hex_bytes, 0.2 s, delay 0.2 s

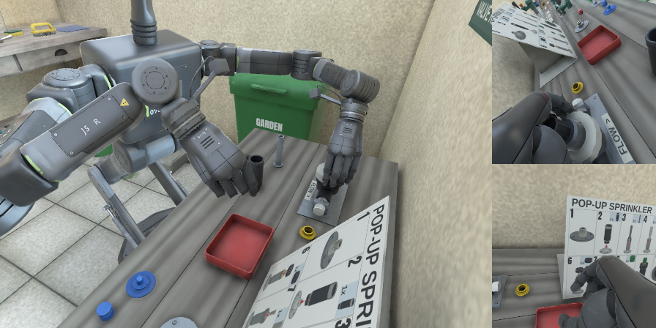R 2 324 390, 35 91 24, 57 -1 -82, 22, tips 15 21 124, 15 72 126, 7 44 74, -10 41 66, -21 39 60. L 231 430 571, 0 100 1, 38 -1 92, 68, tips 15 -7 125, 22 -89 125, 4 -89 125, -13 -83 122, -27 -85 110. Base. Camera 511, 1 58 81, 100 -2 0

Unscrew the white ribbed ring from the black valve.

800800800800800800C3C8008008008008008008008008008008008008008008008008008007F57F83EE73080080080080080080080080080080081F7FA800800800800800800
